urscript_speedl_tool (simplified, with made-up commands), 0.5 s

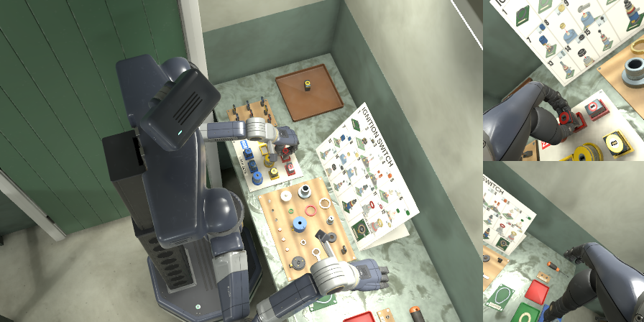R 272 1393 338, 0 100 0, 96 0 29, 96, tips 15 -12 123, 21 106 124, 4 106 125, -13 107 122, -28 104 102. L 127 1769 897, 0 100 1, -95 0 -31, 18, tips 16 -28 124, 23 -61 126, 6 -62 125, -10 -43 56, -22 -42 51. Base. Camera 1838, -2 90 44, 100 2 0

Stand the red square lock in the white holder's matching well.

right: speedl(in_tool([0.000, 0.001, 0.000, 0.00, 0.00, 0.00]), a=5)
right: rq_move(0)
right: set_thumb([0.000, 0.000, 0.000])
right: set_index([0.000, 0.000, 0.000])
right: set_middle([0.000, 0.000, 0.000])
right: set_ring([0.000, 0.000, 0.000])
right: set_little([0.000, 0.000, 0.000])
left: speedl(in_tool([0.000, -0.001, 0.009, 0.03, 0.04, -0.06]), a=5)
left: rq_move(246)
left: set_thumb([0.000, 0.000, 0.000])
left: set_index([0.000, 0.000, 0.000])
left: set_middle([0.000, 0.000, 0.000])
left: set_ring([0.000, 0.000, 0.000])
left: set_little([0.000, 0.000, 0.000])
set_base([0.000, 0.000, 0.000])
